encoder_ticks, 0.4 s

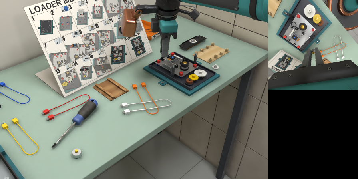R joints -41 -7 107 0 81 -65, 449 344 965, 0 0 -100, -96 -28 0, 13. Base. Camera -414 302 1460, 79 13 -61, 16 -99 0
1577,1964,3263,2050,2965,1313,13,0,0,2048

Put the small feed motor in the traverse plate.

1702,1987,3266,2044,2940,1276,0,0,0,2048
